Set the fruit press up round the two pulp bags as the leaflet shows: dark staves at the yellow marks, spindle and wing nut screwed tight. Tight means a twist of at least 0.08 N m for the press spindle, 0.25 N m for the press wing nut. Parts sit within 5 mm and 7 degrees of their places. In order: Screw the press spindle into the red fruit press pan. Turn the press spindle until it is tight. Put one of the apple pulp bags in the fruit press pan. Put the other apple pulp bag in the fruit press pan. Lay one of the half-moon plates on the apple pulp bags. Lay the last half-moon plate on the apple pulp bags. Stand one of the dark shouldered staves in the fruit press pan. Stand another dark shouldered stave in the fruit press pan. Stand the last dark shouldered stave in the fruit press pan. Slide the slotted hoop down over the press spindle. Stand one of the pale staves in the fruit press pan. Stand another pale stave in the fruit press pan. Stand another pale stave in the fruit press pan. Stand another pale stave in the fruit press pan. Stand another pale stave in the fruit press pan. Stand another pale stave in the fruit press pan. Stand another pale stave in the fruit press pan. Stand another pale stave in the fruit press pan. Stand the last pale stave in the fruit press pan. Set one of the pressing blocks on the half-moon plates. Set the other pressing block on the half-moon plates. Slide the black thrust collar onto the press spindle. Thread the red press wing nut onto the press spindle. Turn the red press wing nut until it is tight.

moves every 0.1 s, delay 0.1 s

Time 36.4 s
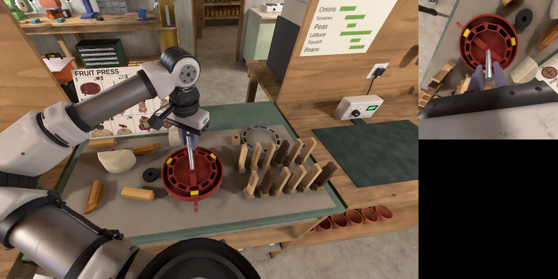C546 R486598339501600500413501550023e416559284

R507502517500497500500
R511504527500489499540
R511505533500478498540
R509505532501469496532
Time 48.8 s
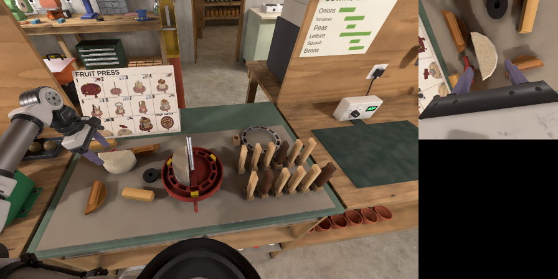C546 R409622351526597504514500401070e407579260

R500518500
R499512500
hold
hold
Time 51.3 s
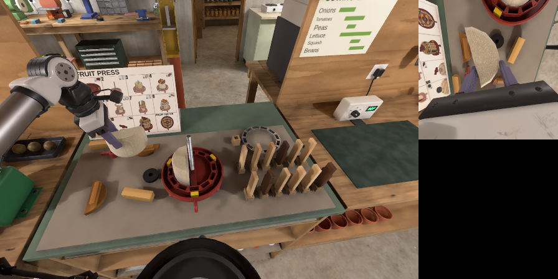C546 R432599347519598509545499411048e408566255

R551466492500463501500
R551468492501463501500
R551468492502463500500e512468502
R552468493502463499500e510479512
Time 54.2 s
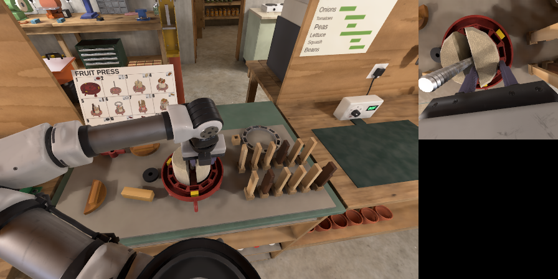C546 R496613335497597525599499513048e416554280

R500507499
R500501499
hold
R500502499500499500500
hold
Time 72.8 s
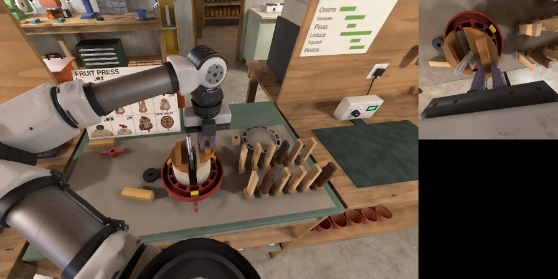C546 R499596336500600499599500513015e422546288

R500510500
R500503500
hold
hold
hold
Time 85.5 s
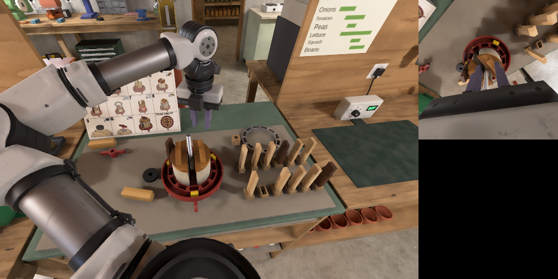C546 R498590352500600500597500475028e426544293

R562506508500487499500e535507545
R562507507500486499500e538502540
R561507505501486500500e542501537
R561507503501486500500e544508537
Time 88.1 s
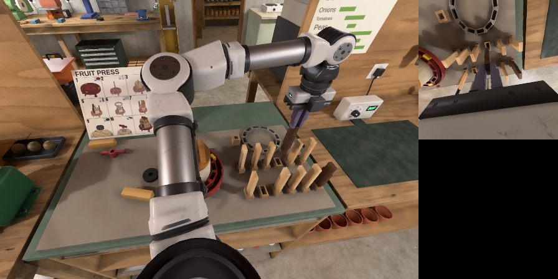C546 R568594354500600499599500513011e480541330

R471473475500511501500e472492488
R464484471500520501500
R460491470499529501500
R458496472499534501500
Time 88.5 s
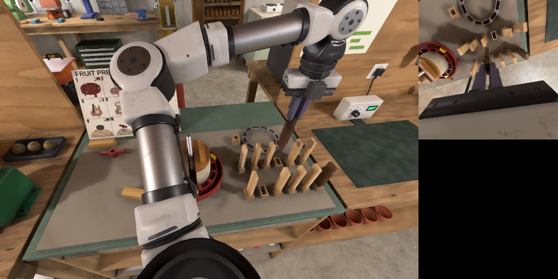C546 R556578345500600500600500497011e470537324

R459497475499536500500
R459498477499536500500
R458498478500536501500e464517485
R457498480500536501500e461504474
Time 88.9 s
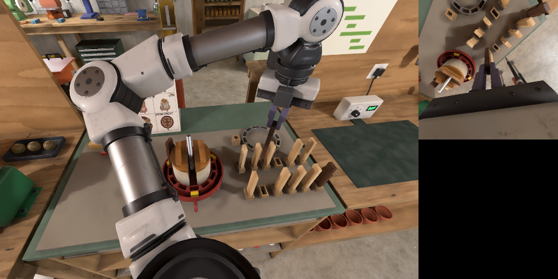C546 R539576334501600500586499449011e453543320

R456497481499536501500e461500469
R455498482499536501500e461499464
R454501484500536500500e461500458
R450505486500532500500e459501450
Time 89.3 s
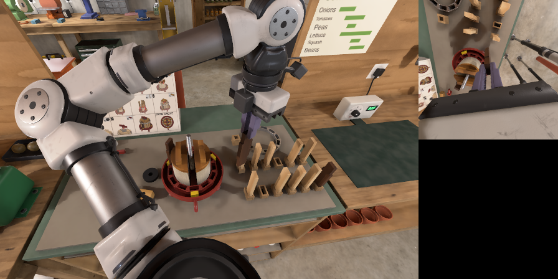C546 R521574326500600500550500413011e437545308

R447510487499526501500e460505446
R448518489499516501500e464509444
R452526492499507500500e470511445
R463535495500502500500e479506450
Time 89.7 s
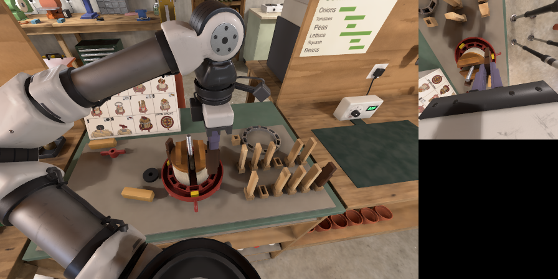C546 R500579321500600500515500401011e421547286

R476539498e486508466
R488531499
R496520500
R499509500
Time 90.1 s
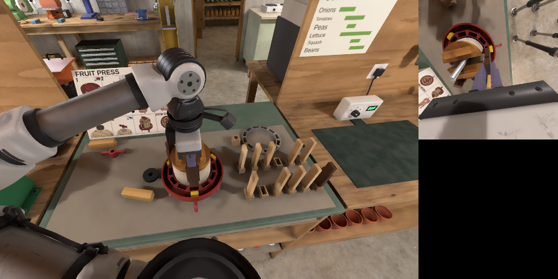C546 R489592319501600500513500401011e414551271

hold
R501500500
hold
hold
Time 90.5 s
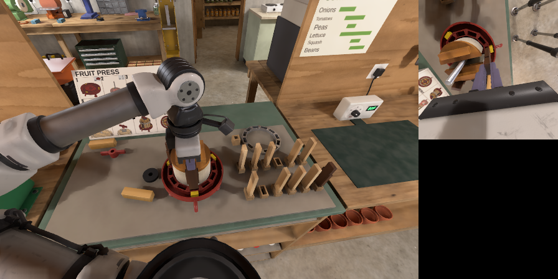C546 R488595319501600500513500401011e413552271

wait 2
R500502502
R500506504499500501500
R501510504
R500512502
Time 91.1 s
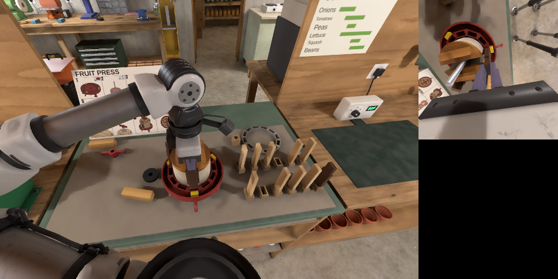C546 R488596320500600500513500401011e413553272

R500513500
R499513499
R500508500
hold
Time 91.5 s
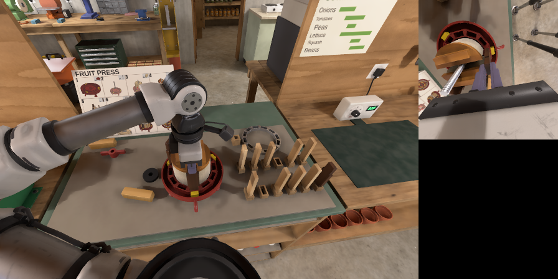C546 R489601321500600499513499401011e413555273

hold
hold
R500501500500500500510
R500501500500500500509
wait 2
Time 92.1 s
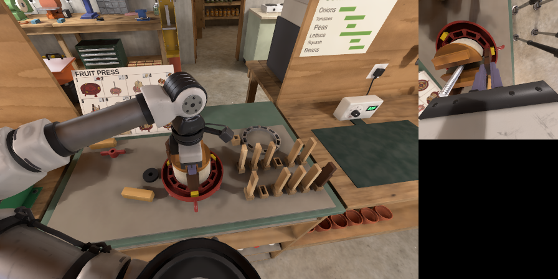C546 R489602321499600499513499401011e413555273

hold
hold
R502492500
R504479501
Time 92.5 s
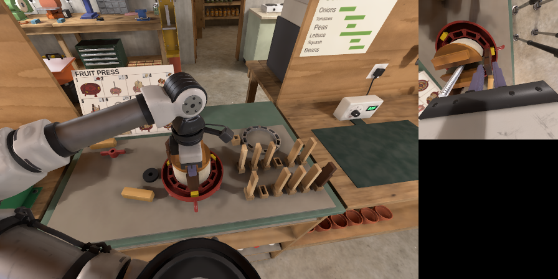C546 R489602320499600499513499401020e413555273

R514470502500501500508
R527469502500503500500
R542478504500509500500
R554490506500518499500
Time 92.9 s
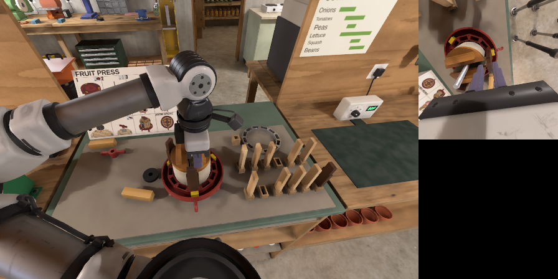C546 R494592321499600499511500401020e417548278

R561500507500527499500
R563504506500534500500
R564506506500538500500
R564506507500539499500
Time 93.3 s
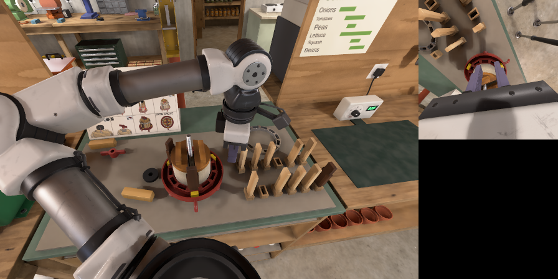C546 R518590323499600499476499403028e432543301

R564506507500539499500
R564506507500539499500
R564506507500539499500
R563506507500539499500
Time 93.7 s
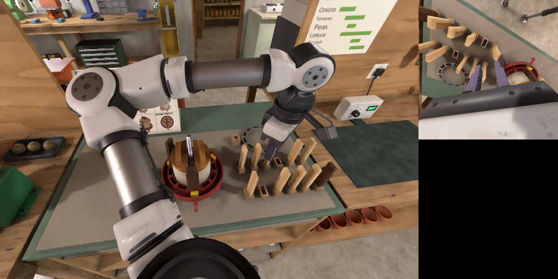C546 R545593326499600499428499431028e456545322

R563507507501536499500
R564509507501531499500
R564512507500523499500
R563516508500513500500
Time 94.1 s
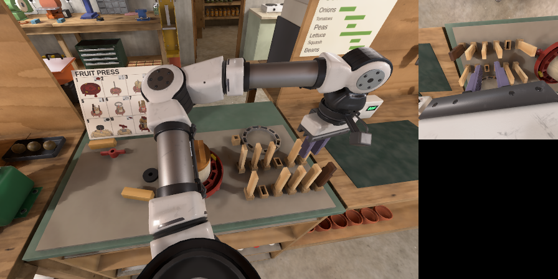C546 R568595328500600499404499471028e482549333

R554522507501505500500
R540529505501501499500
R523531504
R509529504
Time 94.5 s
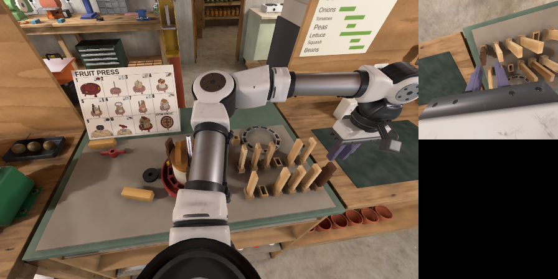C546 R594604330499600499401499488028e504554336

R502524503
R499517501
R499509500500500500472
hold
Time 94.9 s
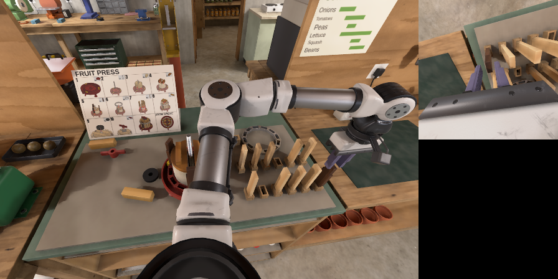C546 R596614331500600499401500487028e506559337

hold
R500500501
hold
hold
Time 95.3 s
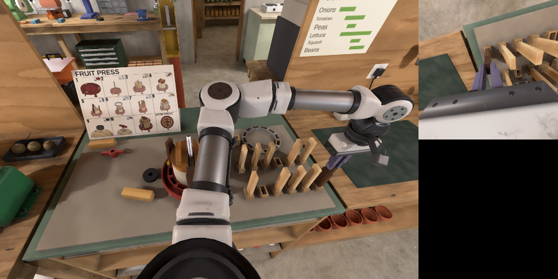C546 R596615331500600499401499487011e506559337

hold
hold
R500485499
R500468499
R498451500
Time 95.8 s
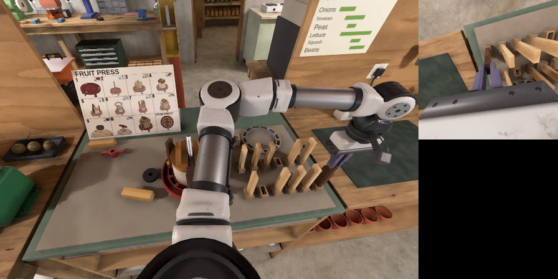C546 R596613331499600499401499487011e506558336

R495444500
R489440501
R483442503
R472448505500498500500
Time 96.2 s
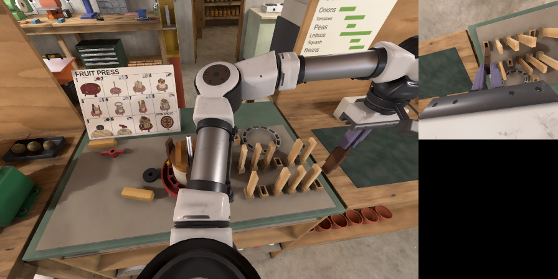C546 R593588331500600499401500487011e505548334

R462456507500496500500
R451469510500492500500
R445481512500489500500
R442495512500487501500
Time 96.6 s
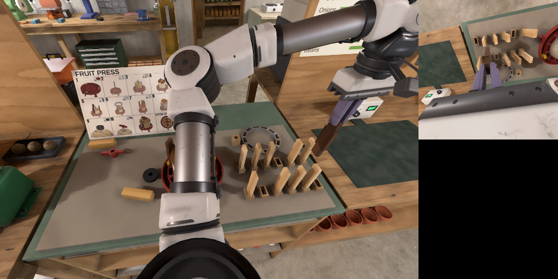C546 R576571335500600500402500479011e492540331

R441504512499487501500
R440510513499486501500
R440512513500486500500
R441514513500486500500
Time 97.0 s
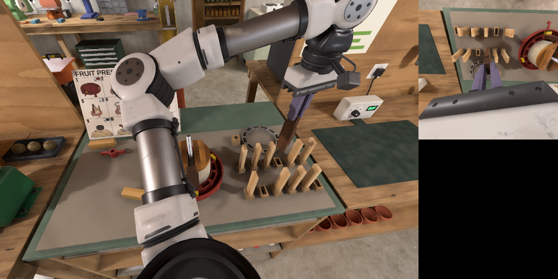C546 R551573340500600500408500460011e470541327

R441514512500487501500
R441514512500488501500
R442514512500489501500e454500466
R443517513500492500500e458499464
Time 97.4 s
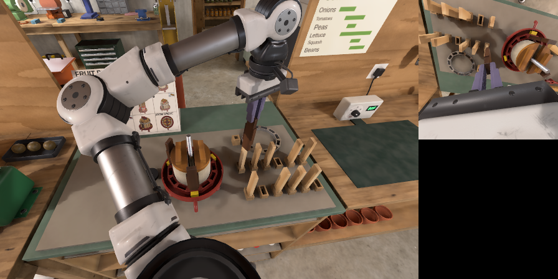C546 R527579346500600500417500444011e448547318

R445521512500495500500
R452527510e469512473
R462531509e476506475
R478526505e486503484
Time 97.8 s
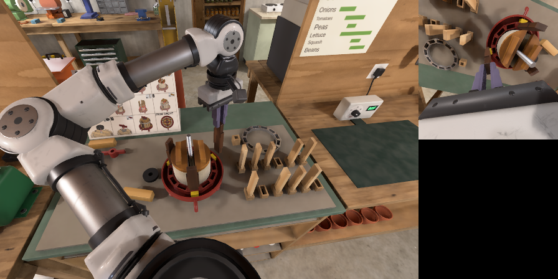C546 R508587350501600500421501439011e432550305

R491519501
R498509500
R500503501
hold
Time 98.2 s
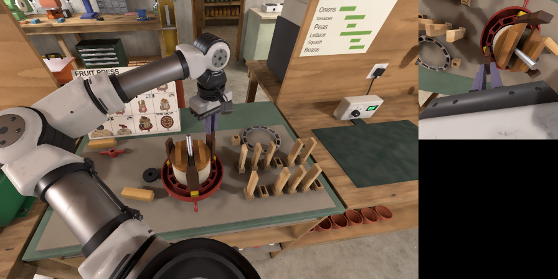C546 R502595351500600500420500439011e428551301

hold
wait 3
R498503497
R496507496
R497511497
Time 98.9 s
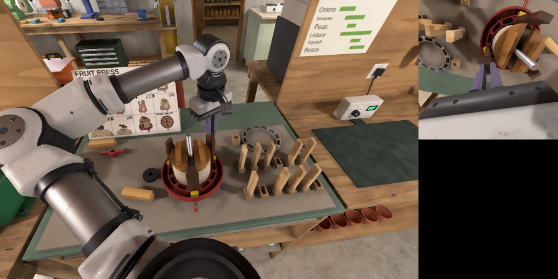C546 R502595351500600500420500439011e428552301

R499513499
R500513500
R500512500
R500508500
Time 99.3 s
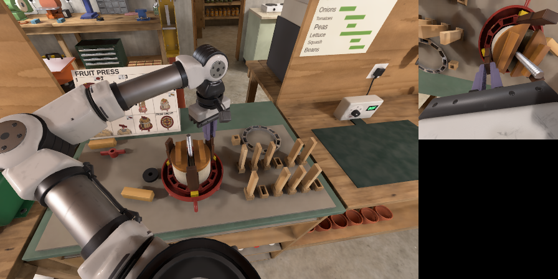C546 R501601350500600500420500439011e426554300

hold
hold
R500500500
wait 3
R500500500500500500510
R500500500500500500509
hold
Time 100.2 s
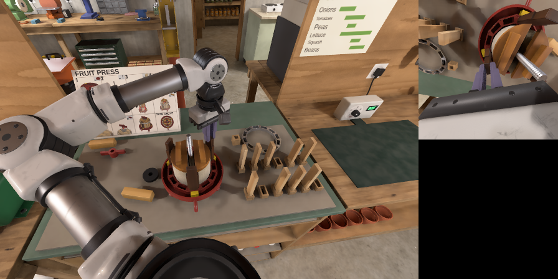C546 R501602350500600500420501439011e426555300

hold
hold
hold
R500498500
R500494500
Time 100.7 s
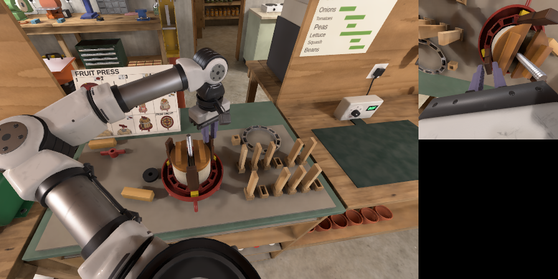C546 R501602350500600500420501439020e426555300

R502487502
R506480507500499501500
R512481514500496501520
R520491523500489500500
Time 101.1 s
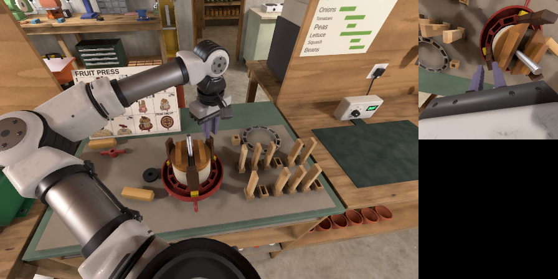C546 R502597351500600500421500439020e428552301

R526503529500481499500
R528512531500472500500
R527516531500465500500
R526518531501462500500
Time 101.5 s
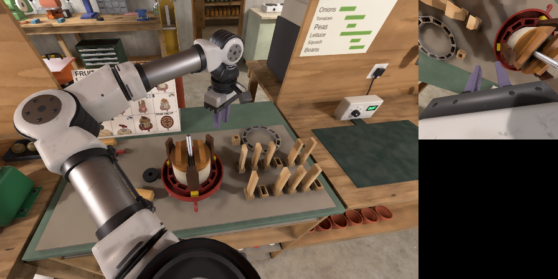C546 R512597362500600499439499421038e438549311

R526518531501462500500
R526518530501463500500
R526518530501463499500
R526519530501462499500
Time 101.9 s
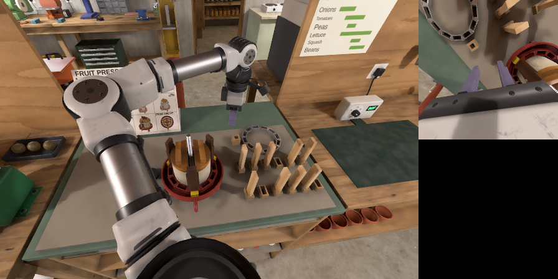C546 R523604375499600499489499401040e451548321

R527521531501462500500
R528523533500463500500
R529527534500467500500
R530533535501477500500
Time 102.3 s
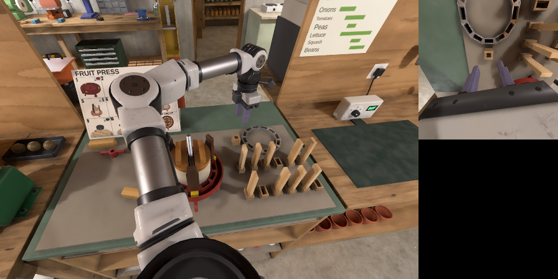C546 R533612386499600499535499406040e466552329

R529539534501487500500
R524544528
R516542520
R508532510
